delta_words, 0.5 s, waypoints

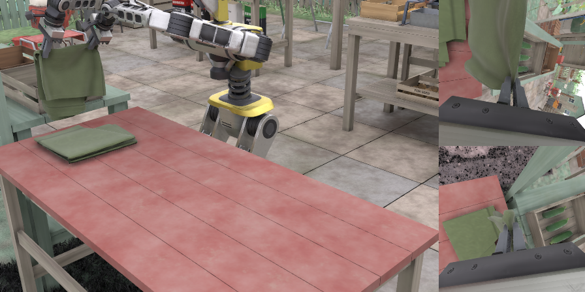R -654 471 1958, -42 90 10, -55 -34 76, 7. L -513 474 2084, -55 71 44, -39 -68 62, 7. Base. Camera 1609, -1 40 92, 100 3 0

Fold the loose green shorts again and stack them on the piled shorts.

R near 1 tipaway 0 close 2 L near 1 tipaway 0 close 1 B487500500
